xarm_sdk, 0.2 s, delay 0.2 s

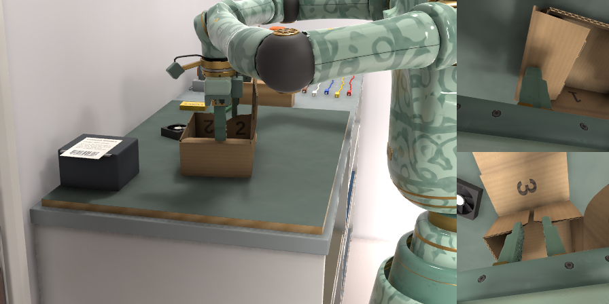R 509 -107 92, 1 0 -100, -100 1 -1, 28. L 500 110 103, -2 -3 -100, 2 -100 3, 0. Base. Camera 380 1358 478, 8 -95 -31, -100 -9 1
right.set_servo_cartesian([508.9, -107.1, 92.3, -179.3, 0.2, -90.4])
right.set_gripper_position(214)
left.set_servo_cartesian([500.2, 110.3, 102.6, 178.4, 1.4, 1.2])
left.set_gripper_position(0)
base.move(0.0, 0.0, 0.0)

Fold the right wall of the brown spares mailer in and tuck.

right.set_servo_cartesian([509.7, -108.6, 78.6, -179.8, -0.1, -90.4])
right.set_gripper_position(234)
left.set_servo_cartesian([501.7, 80.7, 93.7, 183.5, 4.7, 1.1])
left.set_gripper_position(1)
